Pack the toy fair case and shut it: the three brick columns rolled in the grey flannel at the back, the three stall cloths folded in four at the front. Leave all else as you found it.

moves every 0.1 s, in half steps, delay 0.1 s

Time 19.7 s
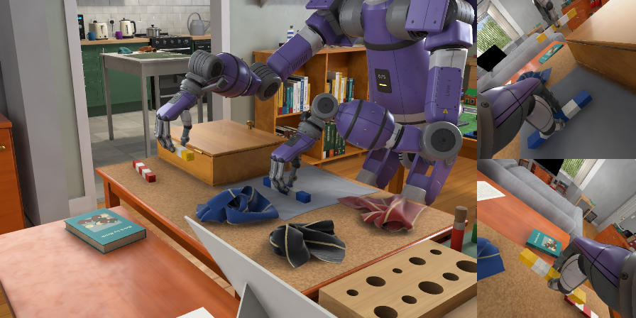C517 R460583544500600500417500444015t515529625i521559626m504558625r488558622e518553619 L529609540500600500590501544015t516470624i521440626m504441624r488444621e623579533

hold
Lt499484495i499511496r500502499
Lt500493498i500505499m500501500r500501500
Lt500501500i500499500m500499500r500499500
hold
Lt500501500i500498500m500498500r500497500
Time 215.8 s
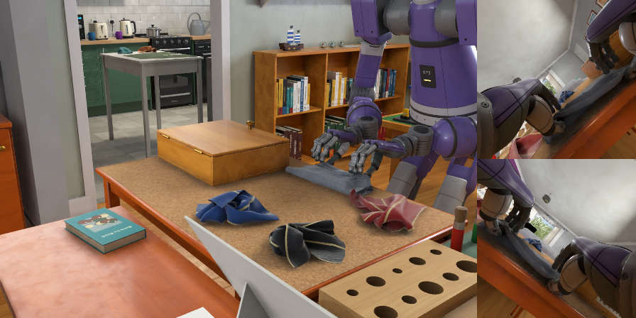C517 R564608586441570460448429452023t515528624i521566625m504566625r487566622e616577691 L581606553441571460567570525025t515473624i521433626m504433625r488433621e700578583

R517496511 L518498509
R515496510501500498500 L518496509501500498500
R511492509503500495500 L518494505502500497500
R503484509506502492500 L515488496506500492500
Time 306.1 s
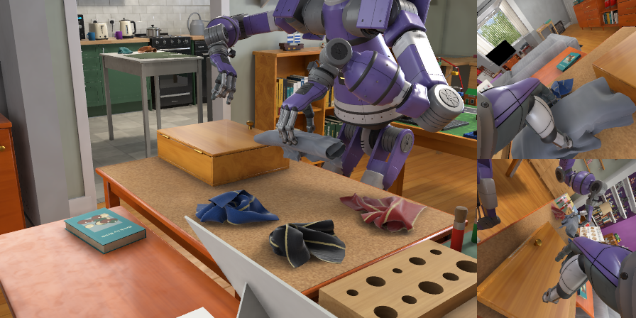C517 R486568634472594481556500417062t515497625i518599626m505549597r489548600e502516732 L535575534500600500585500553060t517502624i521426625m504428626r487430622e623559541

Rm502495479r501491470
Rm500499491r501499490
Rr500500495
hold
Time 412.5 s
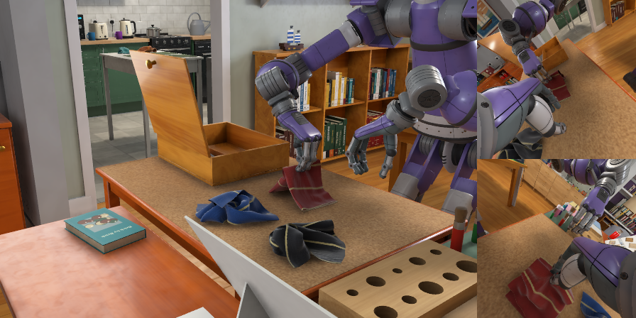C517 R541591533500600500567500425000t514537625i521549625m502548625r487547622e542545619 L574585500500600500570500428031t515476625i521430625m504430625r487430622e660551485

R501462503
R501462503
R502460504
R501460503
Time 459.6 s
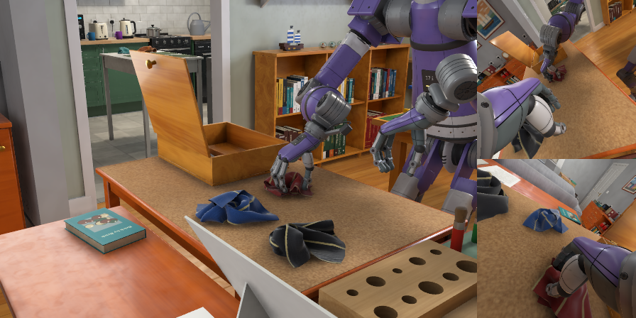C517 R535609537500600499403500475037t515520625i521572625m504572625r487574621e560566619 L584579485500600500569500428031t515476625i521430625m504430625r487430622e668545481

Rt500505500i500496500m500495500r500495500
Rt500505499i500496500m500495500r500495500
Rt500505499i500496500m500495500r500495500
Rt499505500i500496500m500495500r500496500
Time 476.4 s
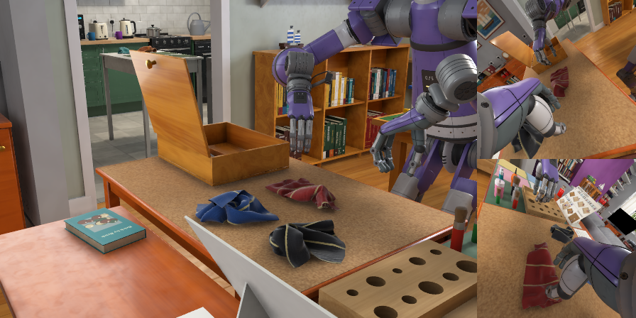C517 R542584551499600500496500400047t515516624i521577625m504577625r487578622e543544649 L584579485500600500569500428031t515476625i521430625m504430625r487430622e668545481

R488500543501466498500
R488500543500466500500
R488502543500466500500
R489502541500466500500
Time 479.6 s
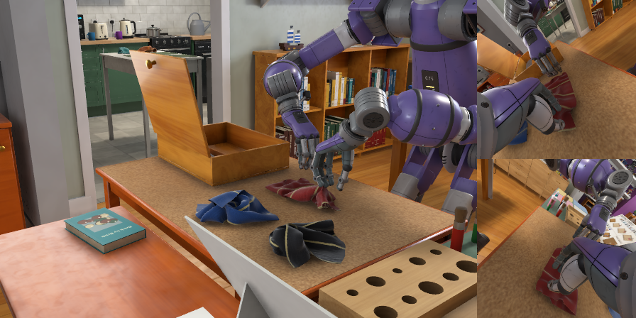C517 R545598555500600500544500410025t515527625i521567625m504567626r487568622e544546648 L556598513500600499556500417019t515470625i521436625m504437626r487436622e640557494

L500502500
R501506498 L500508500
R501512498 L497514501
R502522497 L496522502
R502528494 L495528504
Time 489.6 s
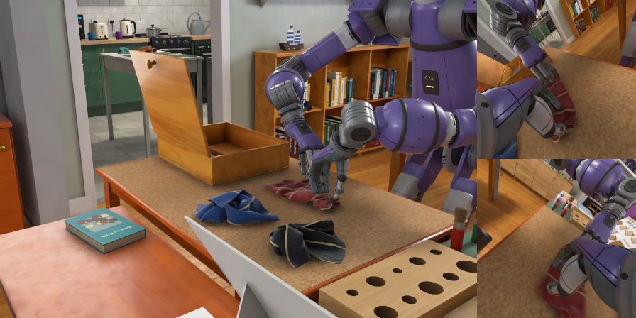C517 R547605553500600499548499413033t515523624i521571625m504571625r488571622e546550645 L555605517500600500541500409032t514477624i521430625m504429625r487429622e634558497

hold
hold
R500504500 L500506500
R500510500502500501500 L499512502
R502516501 L499516502
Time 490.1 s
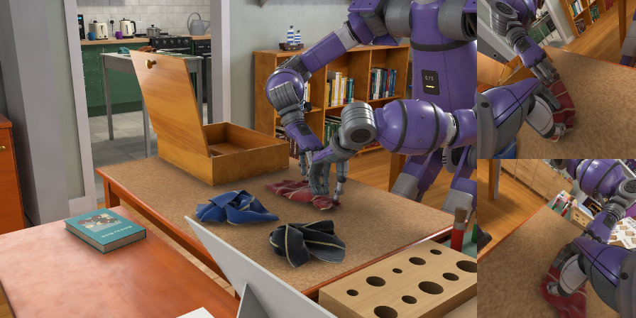C517 R547606553500600500548500413033t515523624i521571625m504571625r488571622e546550644 L555607518500600500541500409032t514477624i521430626m504429625r487429622e634558498

R502518501 L499516502
R500516500 L499516502
R500514500 L499516502
R500512500 L500512500
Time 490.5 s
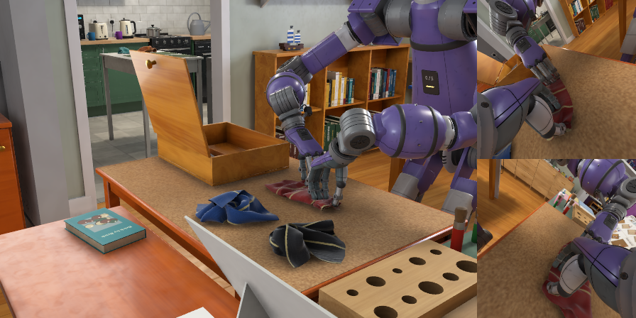C517 R548610553500600500548500412033t515523624i521571625m504571625r488571622e547551644 L555610518500600500541500409032t514477624i521430626m504429625r487429622e634559499

R500510500 L500508500
L500504500t501500501
Lm500500501
L500504500498500499500
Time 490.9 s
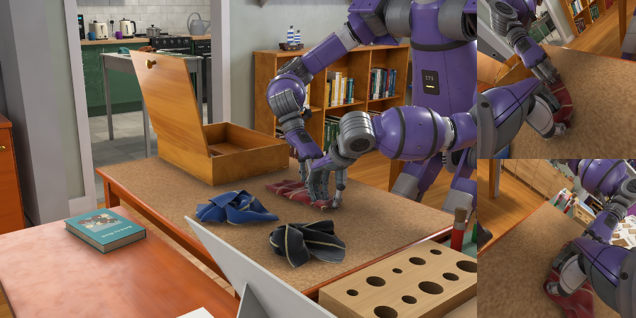C517 R548611553500600500548500413033t515523624i521571625m504570625r488571622e547552644 L554611518500600500541500409032t515477624i521430626m504430625r487429622e634559499

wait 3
R500502500
R500504500
R500506500 Lr501500500
L501506498
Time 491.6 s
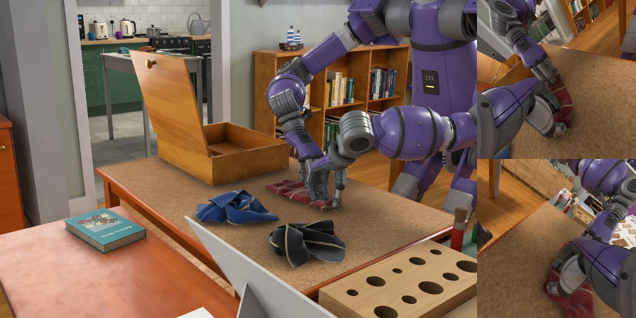C517 R548611553500600500548500413032t515523624i521570625m504570625r488571622e547552644 L554611518500600499541499409032t515477625i521430626m504430625r487429622e634559499

Lm500498501
hold
Lt501500500
R500506500m500501501 Lt501500500r499501500
Lt501500499
hold
Rm500502501
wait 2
Rt500504501i500496501m500497501r500495500 Lt500497500i500505499m500504500r500505500
Ri500496500m500496500 Li500506500m500505500
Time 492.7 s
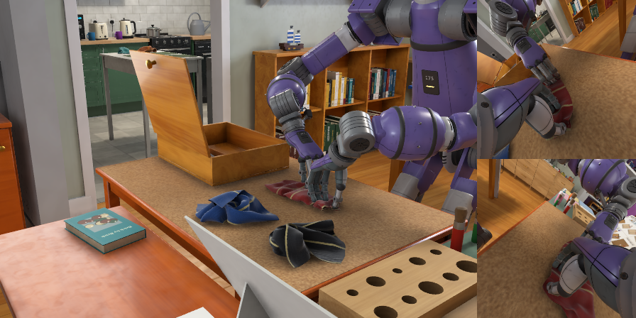C517 R548611553500600499548500413031t515523624i521570625m504569625r488570622e547552644 L554611518500600499540500409031t515477624i521431625m504430625r487430622e634559499

Rt500504500i500495500r500495500 Lr500505500
Rt500506500i500493500m500495500r500495500 Lt499497500i500504500m500505500r500505500
R499506502t500506500r500495500 L501506498i500506500m500505500r500505500
Ri500494500m500496501r500495500 Lt500497500r500506500
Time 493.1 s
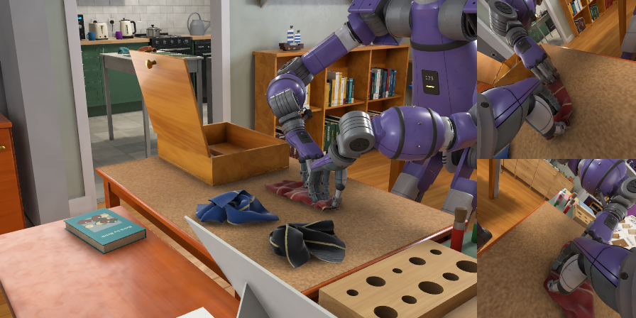C517 R548611553500600500548500413020t515529625i521564626m504564625r488563622e547552644 L554611518500600500540500409022t515474624i521437626m504436625r487437622e634559499

Rt500506499i500493499m500495500r500495500 Lt500497500i500506499m500505500r500506500
Rt500506500i500492500m500494500r500495500 Lt500496500i500507499m500505500r500506500
Rm500494500r500495500 Lt500496500i500507499r500506500
Rt500504500i500493500m500499500r500495500 Lt500495500m500505500r500506500
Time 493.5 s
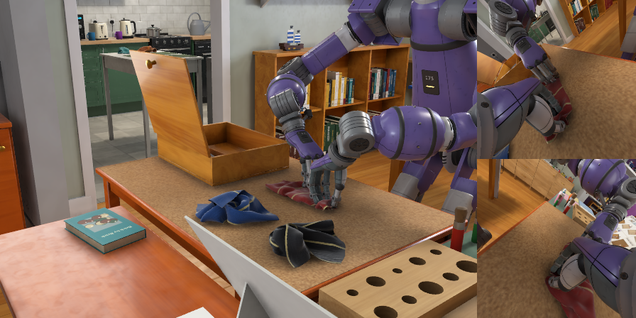C517 R548611552500600499549499413009t515535625i521557627m504561626r488557622e547552644 L554611518500600500540500409016t515472624i521440626m504440625r487444622e634559499

R498506503t500506499i500491498r500495500 Lt500495500i500502499m500505500r500506500
Ri500491498r500495500 Lt500495500i500502499m500505500r500506499
Rt500505499r500495500 Lt500494500m500501499r500506499
Rt500506500i499496499r500495500 Lt500494500
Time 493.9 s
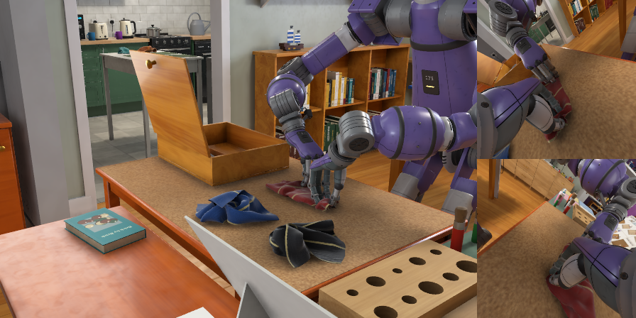C517 R548611553500600499549499413005t515537625i522552626m504562626r488552622e547552644 L554611518499600500540500409011t516468625i521441626m504443626r487451622e634559499

Rt500504499i499496499m500498499r500498500 Lt499494500
R499508502t501515495i498489496m500494498r500498499 L502506497t499493500
Rt503525489i498482493m501490497 Lt500493499m500500501
R499506502t503531485i498479490m501489496 Lt500492499
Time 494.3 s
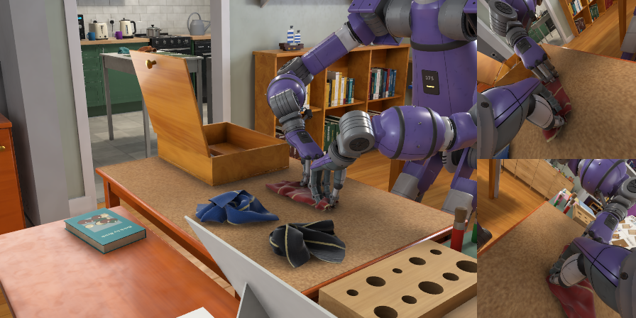C517 R548611553500600500548500413001t515538625i521552626m504558624r488549621e547552644 L554611518500600499541500409007t515463625i521440626m504442625r487453621e634559499

Rt504530486 Lt500491499
hold
Lt500489496i500507498m500503499r501495500
L501506498t502479491i499513496m500507497r501496500
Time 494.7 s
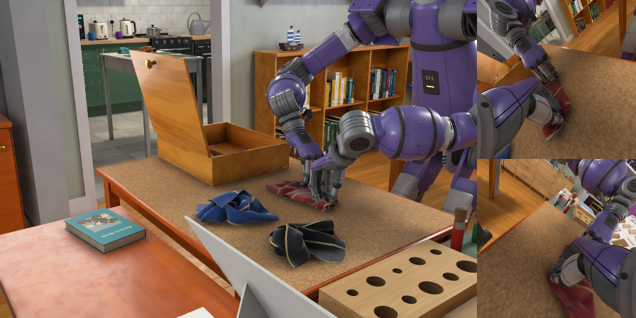C517 R548611553500600500549500413000t515540624i520552626m505556624r488548621e547552644 L554611518500600499541500409004t515459626i521440626m504441626r487452621e634559499

Lt503470485i499519493m500510496
R499506502 Lm501510496
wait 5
L502508497
hold
L502506497
R499508502
hold
R499506502
hold
hold
L504508498
hold
L502506497
hold
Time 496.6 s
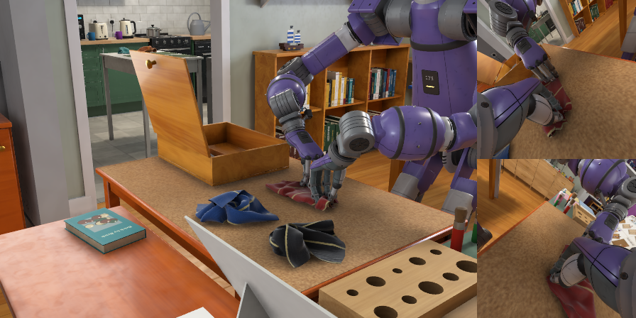C517 R548611553500600500549500413000t515540624i520552626m505556624r488548621e547552644 L554611518499600500541500409000t516456624i522441626m505443626r488449621e634559499

hold
L502508497
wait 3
R499500502 L504502498
R499496502 L505496496
R499488502 L505488496
R499478502m500495498 L504480498
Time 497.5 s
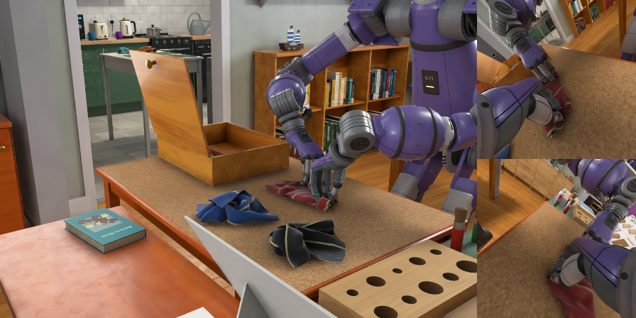C517 R548610553500600500549500413000t515541624i520553626m505556624r488548621e547552644 L555610518500600500541500409000t516456624i522441626m505443626r488449621e634559499

R499474502 L504476498
R497476501 L504478498
R498478499 L506478499500498500500
R499478497 L510478499500496500500
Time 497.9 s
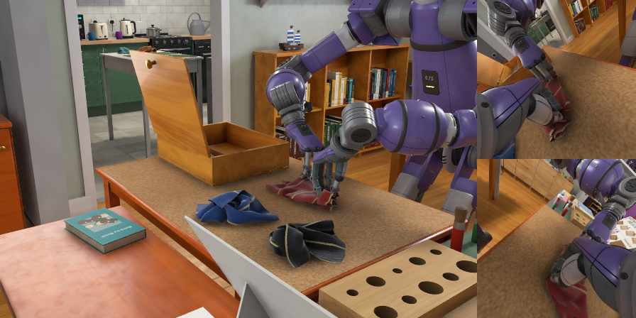C517 R547605553500600500548500413000t515541624i520553626m504557624r488548621e546550644 L556605518500600499541500409000t516456624i522440626m505443626r488449621e635558497

R499480497500498500500 L512478501501494498500
R499480494 L512478501501494498500
R499480494 L511480502500494500500
R499480494 L513480502500496500500
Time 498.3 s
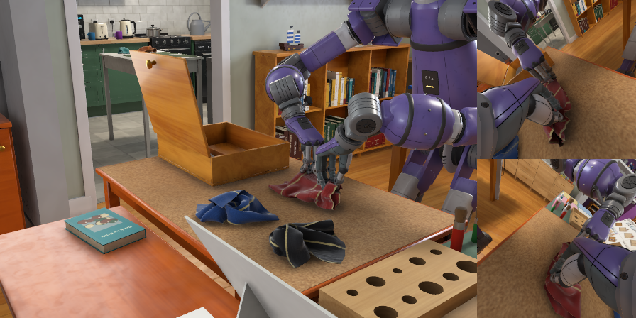C517 R547600552500600500549500413000t515541624i520553626m504557624r488548621e545548644 L558600518500600500545500411000t516456624i522441626m505443626r488449621e638558495

R498482496500498500500 L511484502500496500500
R498486496 L506488502
L503494499500498500500
hold
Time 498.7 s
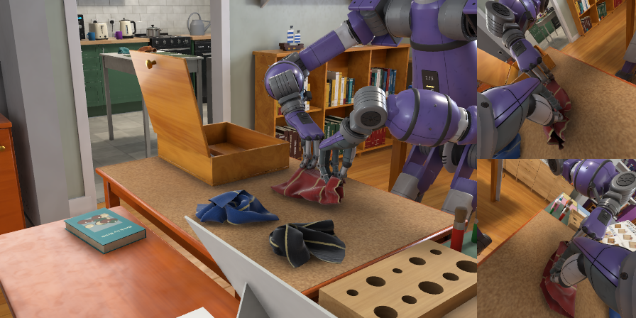C517 R547597551500600500550500413000t515541624i520553626m504557624r488548621e544548643 L559598519500600500547500412000t516456624i522441626m505443626r488449621e640558494

hold
hold
R503492502 L504492505
R505484503 L509482508
R509472504 L515472510500498500500
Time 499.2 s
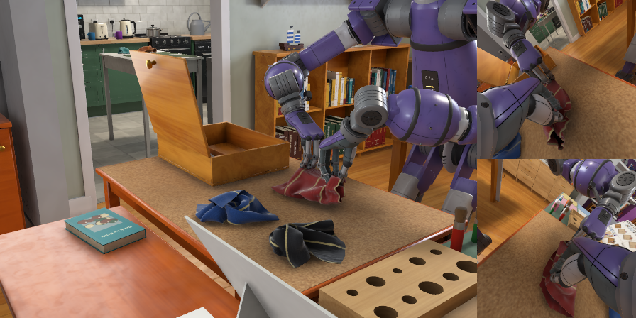C517 R547596551500600500550500414000t515541624i520553626m504556624r488548621e544547643 L560597519500600500547500412000t516456624i522441626m505443626r488449621e641558494

R511464505 L518464512
R513460506 L520462513
R513460506 L519460515501498498500
R513460506 L519460515
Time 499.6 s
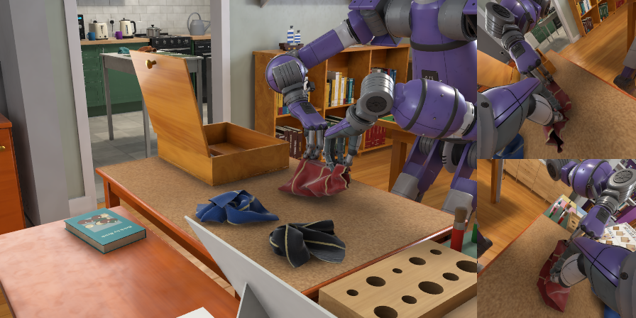C517 R550589552500600500550500413000t515541624i520553626m504556624r488548621e542545645 L564589522500600500548500412000t516456624i522441626m505443626r488449621e643557492

R513460506 L520460513
R513460506 L520460513500498500500
R511462505501500498500 L519462515
R509468504 L516468513
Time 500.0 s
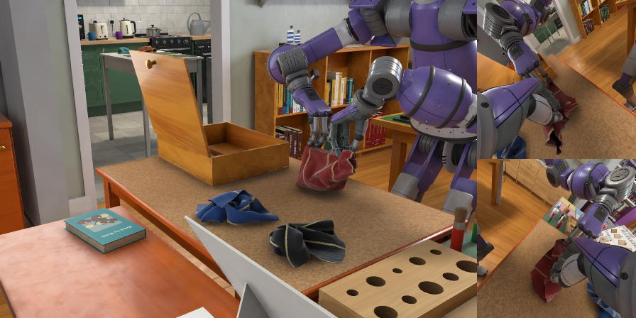C517 R552581553500600500550500413000t515541624i520553626m504556624r488548621e541542646 L568581525500600500550500413000t516456624i522441626m505443626r488449621e645555490

R508478503 L512478508
R503488502 L507488504
hold
hold
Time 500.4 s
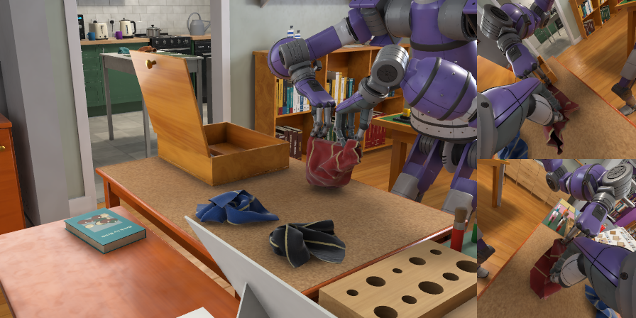C517 R554577554500600500550500413000t515541624i520553626m504556624r488548621e541541646 L570577526500600500550500413000t516456624i522441626m505443626r488449621e645554490

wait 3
L501500498t502474487
R500498500 L501500496t501485492i498511495m500503497r499495501
L503500495t499506499i499497498m499493499r499488501
R500496500 L503500495t499521500i499488499m499486499r500483500
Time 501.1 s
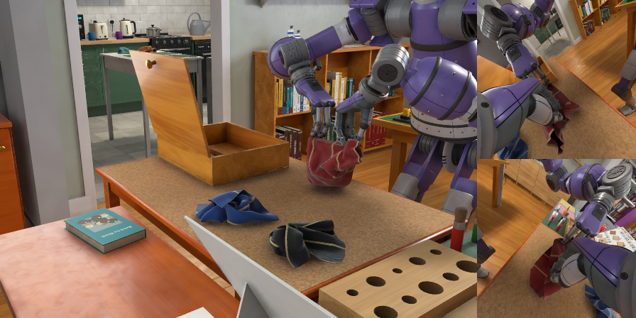C517 R554577554500600500550500413000t515541624i520553626m504556624r488548621e540541646 L570577526500600500550500413000t516456624i521441626m505442625r487446622e646554489

L503500495t499524501i500486500m500485500r501487499
R499498502 L502500497m500490501r500490499
R499498502 L502500497t500508500i500496500r500494500
L502500497
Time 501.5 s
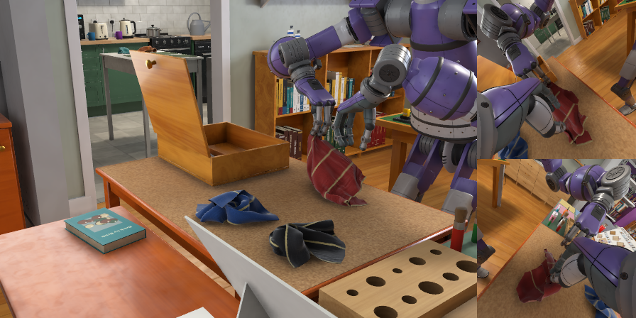C517 R554576554500600500550500413000t515541624i520553626m504556624r488548621e540540646 L570577525501600500550500413037t515479624i521427625m504427625r488430621e646554489

R500498500 L503500495r500498500
R500498500 L503500495
Lt500499500m500501500
hold
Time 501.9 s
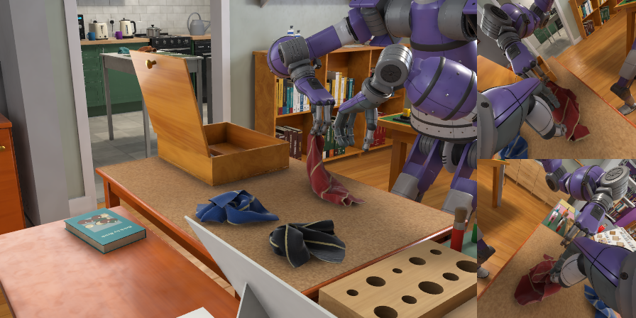C517 R554576554500600500550500413000t515541624i520553626m504556624r488548621e540540646 L571577524500600500550500413037t515480624i521427625m504427625r488427621e647554489

hold
R498492499 L504498493503494502500
R498484499500498500500 L510496485507486504500
R499474497500496500500 L518492476511478505500
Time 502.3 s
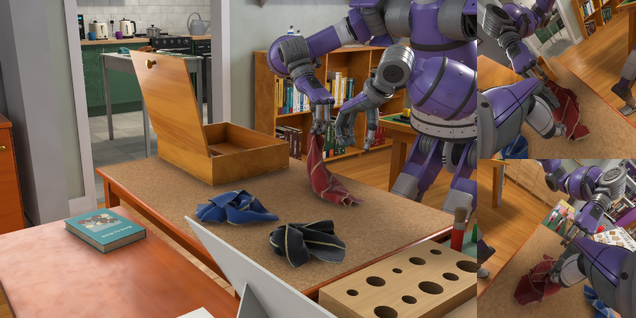C517 R553574554500600500550500414000t515541624i520553626m504556624r488548621e540540645 L572576523499600502553503415036t515479624i521427625m504428625r488427621e650554488

R501468498500494500500 L523490472514472507500
R499462497500494500500 L524488468518470509500
R499464497499494502500 L523490469519470508500
R499466497497494501500e490480493 L521492473520470506500
